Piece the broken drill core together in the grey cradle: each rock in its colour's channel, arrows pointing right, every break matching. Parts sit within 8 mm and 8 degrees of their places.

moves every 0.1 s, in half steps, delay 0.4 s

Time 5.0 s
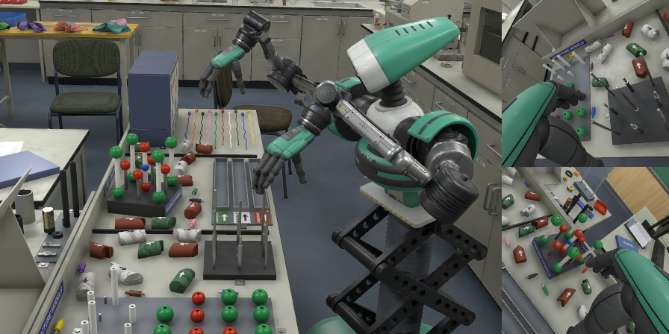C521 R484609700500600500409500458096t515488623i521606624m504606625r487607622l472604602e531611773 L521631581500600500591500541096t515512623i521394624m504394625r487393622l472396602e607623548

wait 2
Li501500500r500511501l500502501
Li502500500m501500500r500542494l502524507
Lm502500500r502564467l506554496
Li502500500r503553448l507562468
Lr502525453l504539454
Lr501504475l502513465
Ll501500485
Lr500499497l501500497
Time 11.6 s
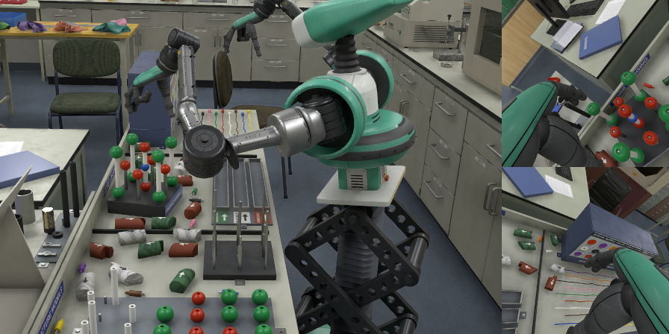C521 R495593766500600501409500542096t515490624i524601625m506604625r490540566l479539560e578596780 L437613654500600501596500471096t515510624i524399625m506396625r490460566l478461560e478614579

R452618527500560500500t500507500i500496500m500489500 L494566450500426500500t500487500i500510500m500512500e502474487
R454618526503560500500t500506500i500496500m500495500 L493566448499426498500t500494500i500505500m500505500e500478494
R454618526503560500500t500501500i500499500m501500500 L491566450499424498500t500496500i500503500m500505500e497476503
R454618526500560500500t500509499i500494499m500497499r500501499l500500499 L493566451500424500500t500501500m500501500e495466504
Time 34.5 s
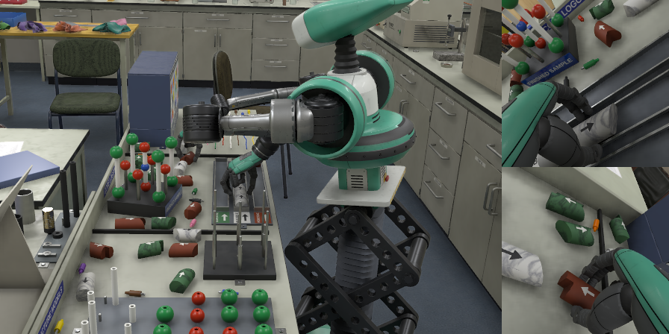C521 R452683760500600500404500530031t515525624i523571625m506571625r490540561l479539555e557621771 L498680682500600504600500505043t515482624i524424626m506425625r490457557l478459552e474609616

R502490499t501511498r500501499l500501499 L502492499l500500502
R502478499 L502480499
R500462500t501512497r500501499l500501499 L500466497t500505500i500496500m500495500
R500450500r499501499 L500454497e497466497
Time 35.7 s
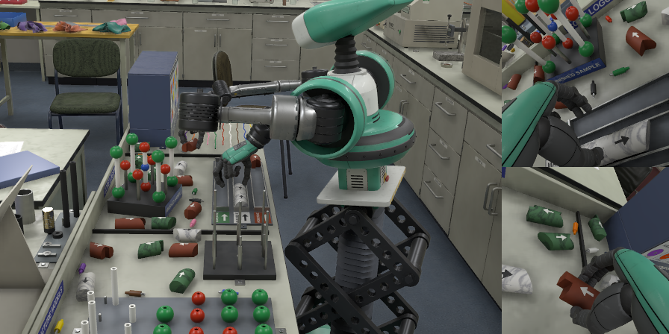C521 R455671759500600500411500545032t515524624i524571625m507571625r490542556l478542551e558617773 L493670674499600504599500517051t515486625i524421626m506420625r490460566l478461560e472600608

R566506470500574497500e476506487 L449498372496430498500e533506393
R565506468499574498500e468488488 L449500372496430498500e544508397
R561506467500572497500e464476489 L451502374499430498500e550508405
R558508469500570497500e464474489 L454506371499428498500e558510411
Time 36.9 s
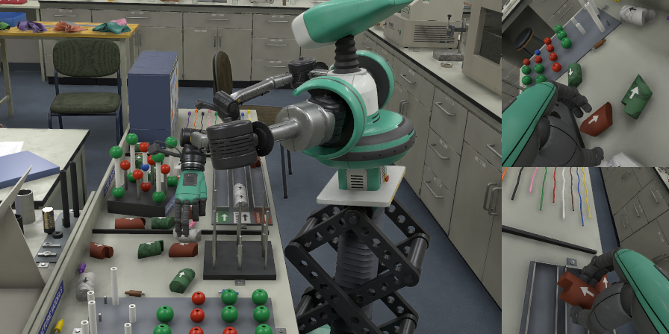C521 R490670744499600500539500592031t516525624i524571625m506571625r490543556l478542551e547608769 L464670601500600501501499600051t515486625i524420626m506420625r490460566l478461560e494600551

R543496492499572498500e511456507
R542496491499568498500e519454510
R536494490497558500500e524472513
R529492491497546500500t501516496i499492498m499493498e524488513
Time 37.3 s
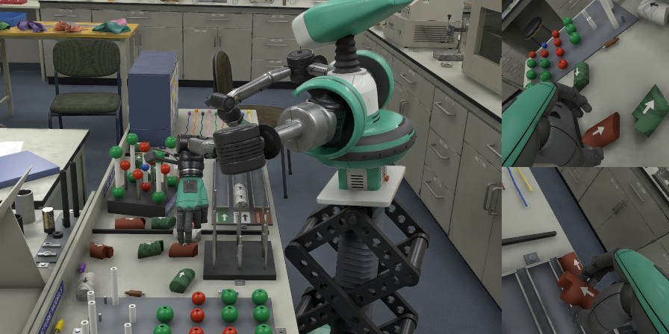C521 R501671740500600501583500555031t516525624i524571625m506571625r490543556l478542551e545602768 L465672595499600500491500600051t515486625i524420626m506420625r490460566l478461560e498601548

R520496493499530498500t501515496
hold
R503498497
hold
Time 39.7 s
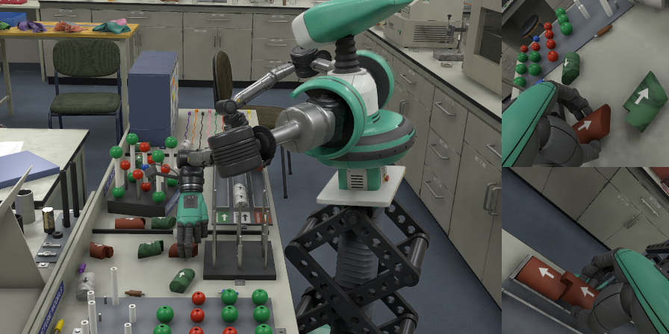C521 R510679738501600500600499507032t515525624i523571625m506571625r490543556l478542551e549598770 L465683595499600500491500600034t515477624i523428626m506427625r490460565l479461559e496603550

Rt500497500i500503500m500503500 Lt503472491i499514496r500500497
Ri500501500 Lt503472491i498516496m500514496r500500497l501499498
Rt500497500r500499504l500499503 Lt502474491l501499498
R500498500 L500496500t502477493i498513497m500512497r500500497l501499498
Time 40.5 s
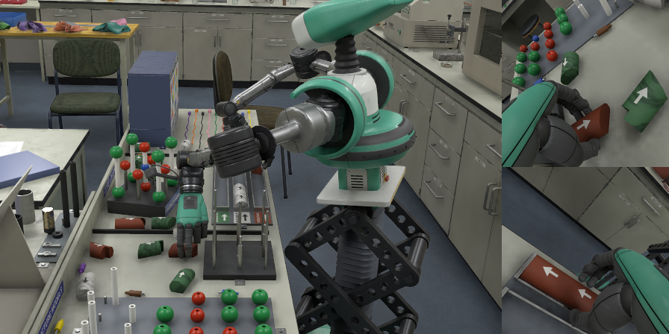C521 R510680739501600500600499507040t515520625i524575625m506575626r490543557l478541551e548598770 L465683595499600500491500600030t515475624i523430625m506429625r490460561l479460555e496603550

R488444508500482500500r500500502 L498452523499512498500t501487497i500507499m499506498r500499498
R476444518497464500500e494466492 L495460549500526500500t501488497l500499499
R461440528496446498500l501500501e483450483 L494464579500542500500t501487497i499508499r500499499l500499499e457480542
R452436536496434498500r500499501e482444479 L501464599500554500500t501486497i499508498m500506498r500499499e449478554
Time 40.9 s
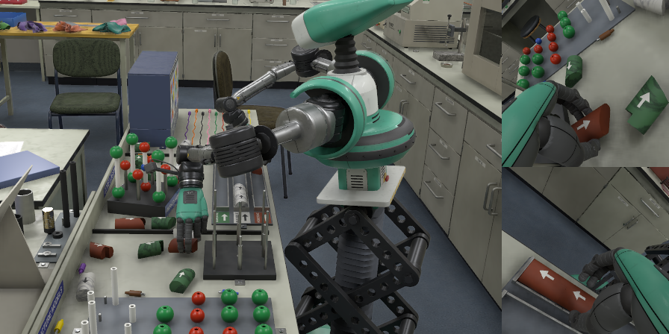C521 R510675739501600500600499507042t515519625i524575625m506575626r490541563l478540557e550597771 L465678595499600500491500600031t515475624i523429625m507429625r490459558l479460553e497602549

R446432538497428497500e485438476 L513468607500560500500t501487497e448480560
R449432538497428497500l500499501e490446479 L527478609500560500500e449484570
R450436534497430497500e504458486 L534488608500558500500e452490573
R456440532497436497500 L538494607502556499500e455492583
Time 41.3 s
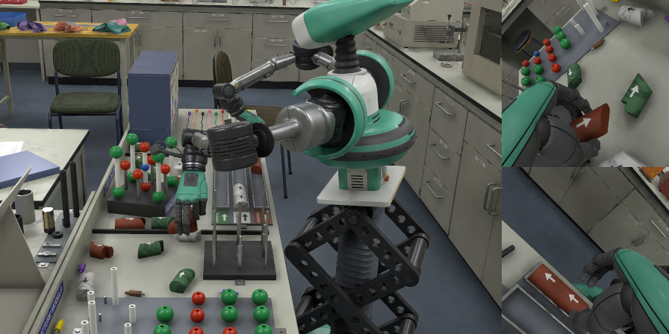C521 R506665741500600499597500523042t515519625i524576625m506575626r490541565l478540558e549590769 L465671601500600500503500600030t515475624i524430626m506429625r490458557l478459551e493600553

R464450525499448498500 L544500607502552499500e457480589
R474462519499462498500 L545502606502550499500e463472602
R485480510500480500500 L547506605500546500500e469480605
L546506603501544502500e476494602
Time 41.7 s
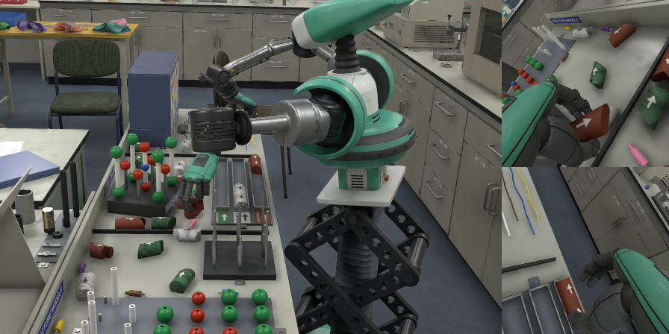C521 R495650749504600497570500572042t515519625i524576625m506575626r490540566l479539559e547579766 L469665626499600499548501588030t515475624i524430625m506430625r490458556l478458551e482596567

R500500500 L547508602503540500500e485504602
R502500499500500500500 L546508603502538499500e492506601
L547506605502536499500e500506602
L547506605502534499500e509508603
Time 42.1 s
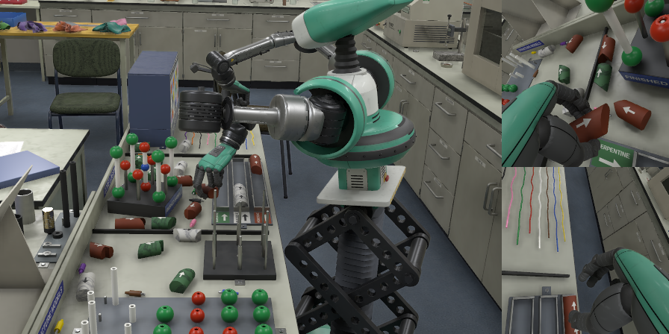C521 R489642754506600497547500588042t515519625i524576625m506575626r490540566l478539560e549575765 L479666647500600499576501565030t515475624i524430625m506430625r490458556l478458551e475592587

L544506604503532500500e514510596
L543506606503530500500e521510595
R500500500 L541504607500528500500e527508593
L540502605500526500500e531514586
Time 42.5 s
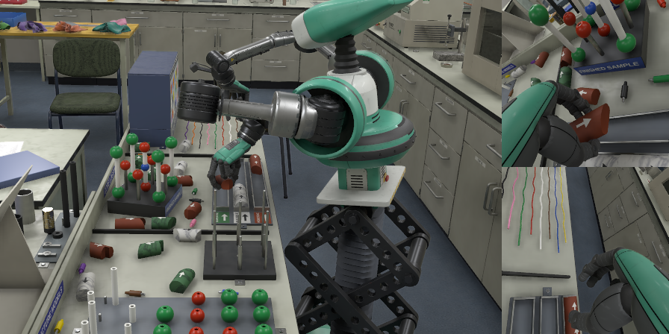C521 R489642754506600497547500588042t515519625i524576625m506575626r490540566l478539560e549575765 L488668668500600499591500542030t515475624i524430625m506430625r490458556l478458551e473593609

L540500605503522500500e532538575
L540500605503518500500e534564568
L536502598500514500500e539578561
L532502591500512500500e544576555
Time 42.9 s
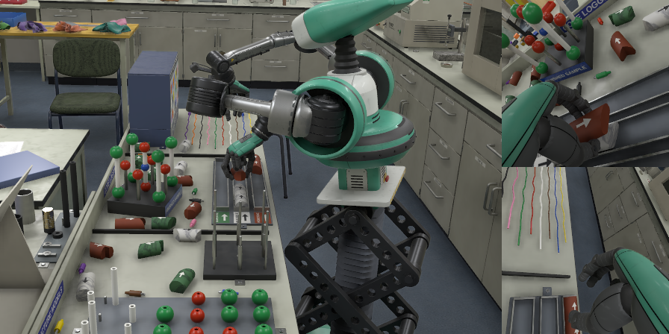C521 R489642754506600497547500588042t515519625i524576625m506575626r490540566l478539560e549575765 L498669690500600499598500522030t515475624i524430625m506430625r490458556l478458551e477595629

L527500572e542560543
L521502553503504500500e533542532
L509500526e519522516
L502500509
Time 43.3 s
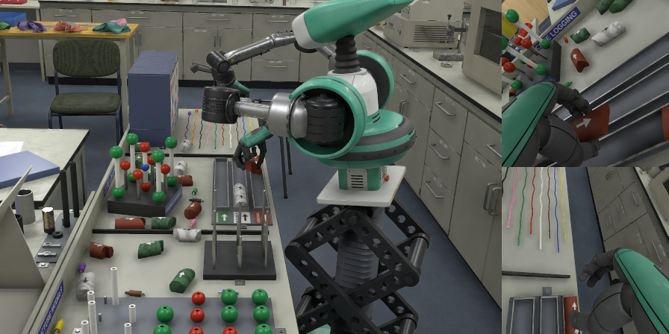C521 R489642754506600497547500588042t515519625i524576625m506575626r490540566l478539560e549575765 L507670711500600499600500508030t515475624i524430625m506430625r490458556l478458551e485606644

hold
hold
hold
hold
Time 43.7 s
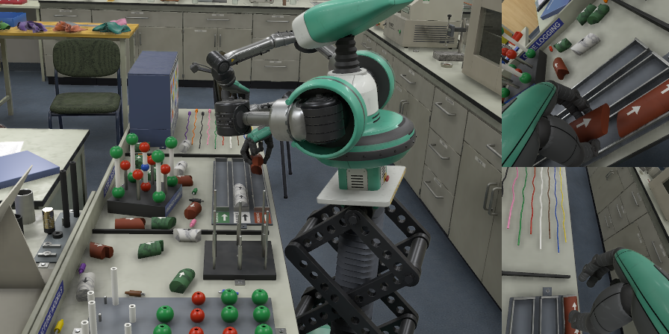C521 R489642754506600497547500588042t515519625i524576625m506575626r490540566l478539560e549575765 L511670723500600499600500504030t515475624i524430625m506430625r490458556l478458551e492615651

L503508497508498506500e500518494
L505516496516496510500e501536489
L505522496513496510500e504540489
L500522497e505530493
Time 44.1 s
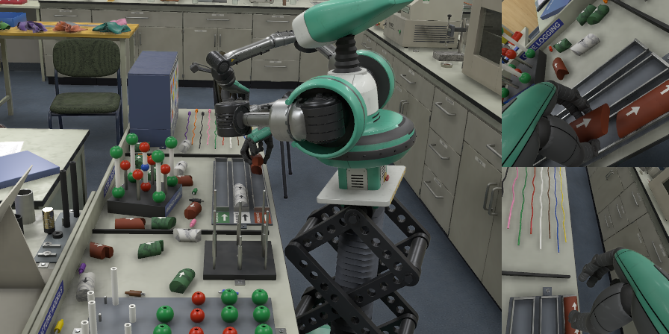C521 R489642754506600497547500588042t515519625i524576625m506575626r490540566l478539560e549575765 L511670723500600500600500504030t515475624i524430625m506430625r490458556l478458551e492615651

L500522500t502486497e506524495
L500522500e506524495
L501520502e507524496
L501520504t501490498i499506499m500504499e509522498
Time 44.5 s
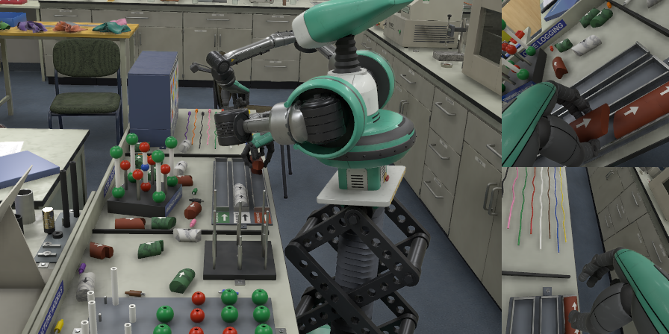C521 R489642754506600497547500588042t515519625i524576625m506575626r490540566l478539560e549575765 L512673723495600508600505506030t515475624i524430625m506430625r490458556l478458551e492621650

L500514506t500496500i500502500m500501500e510520499
L500508506t500501500i500499500m500499500e507516499
Lt500501500i500499500m500499500e504510499
Lt500502500i500498500m500498500
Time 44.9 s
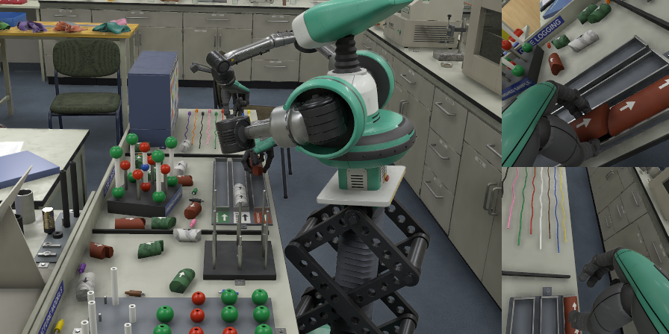C521 R489642754506600497547500588042t515519625i524576625m506575626r490540566l478539560e549575765 L512677723495600508600505507030t516475624i524430625m506430625r490458556l478458551e494626649

L500502500t500502500i500498500m500497501
Lt500502500i500497500m500496501
Lm500495501
hold
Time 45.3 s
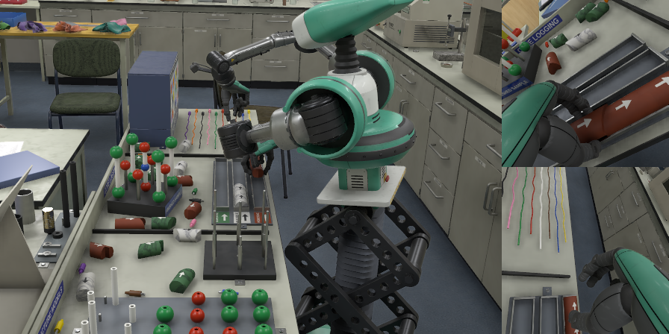C521 R489642754506600497547500588042t515519625i524576625m506575626r490540566l478539560e549575765 L512679724495600508600505507034t515478625i524428626m506429624r490458556l478458551e495629649

L499500498m500495501
L500488497t500502500m500499500r500500503l500501503
L503472497t500503500i500498500r500501504
L503458497t500504500m500499500r500503505l501502506
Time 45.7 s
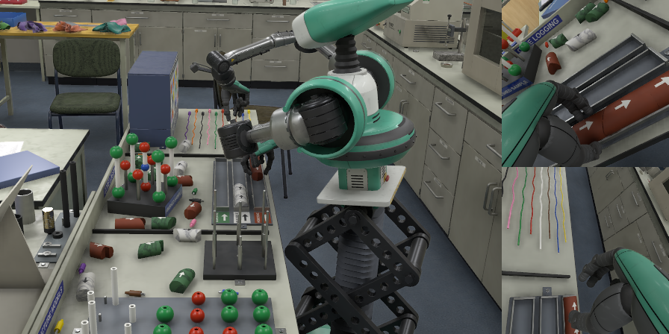C521 R489642754506600497547500588042t515519625i524576625m506575626r490540566l478539560e549575765 L512679724494600508600505507038t515479625i524426626m506427624r490458556l478458551e495629649

L500448494i500498500m500499500r500502505l500501503e487476500
L486446480500504500500r500500504l500500503e471464485
L470444462499508498500r500499503l500500502e455458465
L451434442499510498500r500500502e438444440
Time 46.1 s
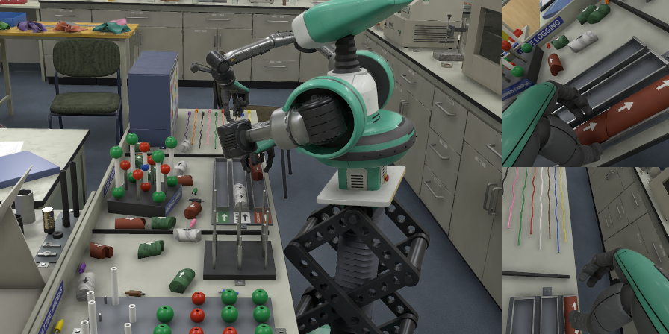C521 R489642754506600497547500588042t515519625i524576625m506575626r490540566l478539560e549575765 L512676724495600508600505507043t515481625i524424626m506423625r490458559l478459553e495629649

L440424430500512497500r500500502e431414422
L434418422500514497500l501500501e434382407
L436420418497514497500r500500502e446364394
L435426414497514497500e464372381
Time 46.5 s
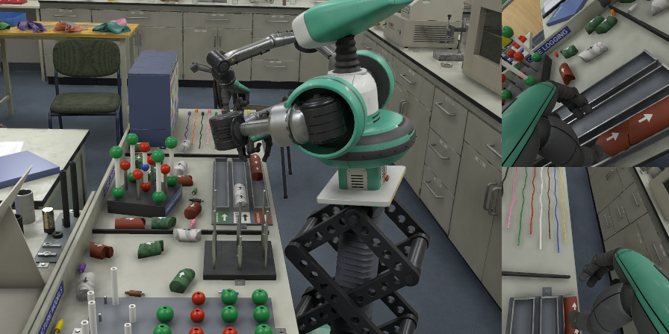C521 R489642754506600497547500588042t515519625i524576625m506575626r490540566l478539560e549575765 L508665718495600508600504503046t515484625i524423626m506422625r490459564l478460557e489622646

L433428412498514494500l500501501e479412371
L432434408498514494500e491454363
L432440405496514495500e501480360
L431446404496516495500e514490356
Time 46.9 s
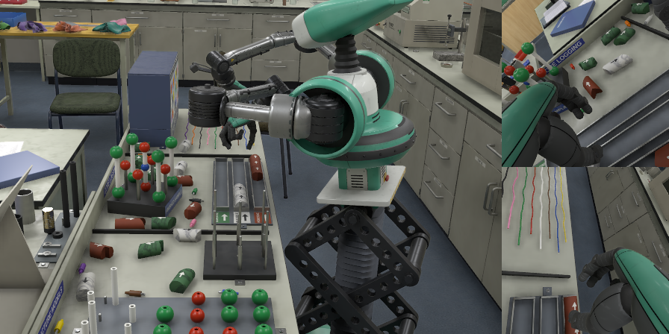C521 R489642754506600497547500588042t515519625i524576625m506575626r490540566l478539560e549575765 L495650703497600508600503493046t515484625i524423626m506422625r490460566l479460559e476601627

L431452401496518493500e528500358
L429458401496520493500e539514367
L427464399495522494500e548520375
L424474399494526492500
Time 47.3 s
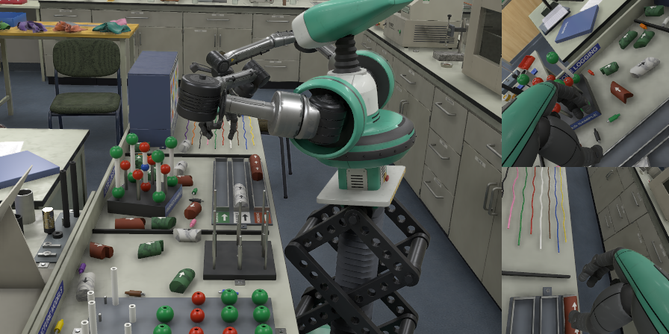C521 R489642754506600497547500588042t515519625i524576625m506575626r490540566l478539560e549575765 L481637684501600506599500483046t515484625i524423626m506422625r490460566l479461559e473588600

L420482400492532491500
L416492404492536491500
L411504408492540494500
L409526415492546494500
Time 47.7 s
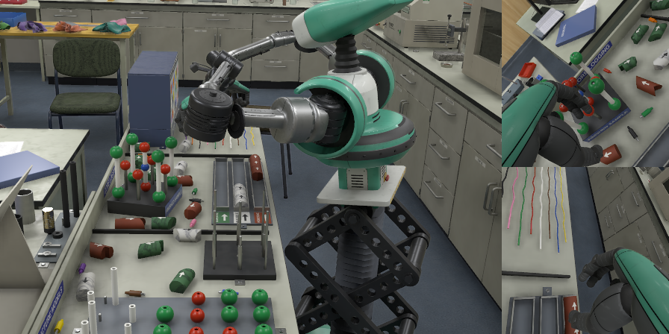C521 R489642754506600497547500588042t515519625i524576625m506575626r490540566l478539560e549575765 L466628664507600503595494468046t515484625i524423626m506422625r490460566l479461559e481590572

L411546423492550496500
L417568437492554496500
L426586450493558498500
L439604465494560500500e483522517
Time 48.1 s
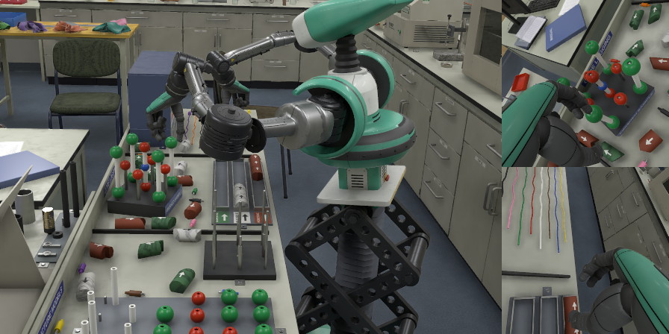C521 R489642754506600497547500588042t515519625i524576625m506575626r490540566l478539560e549575765 L451627647513599496585487449046t515484625i524423626m506422625r490460566l479461559e491595556

L452614478494560502500e478524524
L467612492494558502500
L479606500497554503500
L490588503498544501500
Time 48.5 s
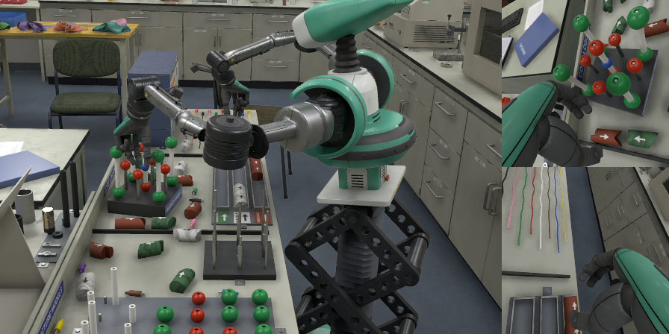C521 R489642754506600497547500588042t515519625i524576625m506575626r490540566l478539560e549575765 L432643632513598485556481419046t515484625i524423626m506422625r490460566l479461559e492599554

L497566505498534501500
L498534504498520501500
hold
hold
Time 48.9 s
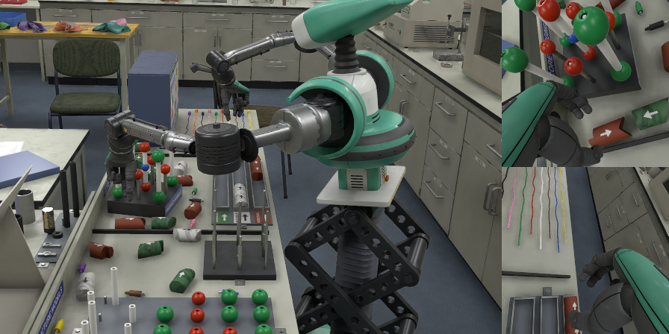C521 R489642754506600497547500588042t515519625i524576625m506575626r490540566l478539560e549575765 L425665631505598479521478405046t515484625i524423626m506422625r490460566l479461559e487605560

L503498500
L502500499
L500510497
L498522494
